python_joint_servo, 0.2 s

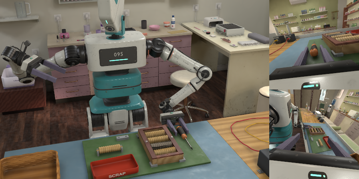R joints -39 57 79 121 -37 93 -49, 265 -317 353, 32 86 -40, 94 -32 7, 128. L joints 42 57 -119 117 -64 -92 -53, 416 269 26, 100 2 -5, 2 -100 0, 53. Torso joints 373. Base. Camera 1748 -248 927, -89 18 -42, 21 98 -3
right.servo_j([-0.675, 1.003, 1.385, 2.115, -0.640, 1.617, -0.853])
right.gripper.move(0.128)
left.servo_j([0.737, 0.998, -2.084, 2.038, -1.119, -1.606, -0.924])
left.gripper.move(0.053)
torso.move(0.373)
base.move(0.000, 0.000, 0.000)

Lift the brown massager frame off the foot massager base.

left.servo_j([0.760, 1.037, -2.078, 2.106, -1.100, -1.585, -0.962])
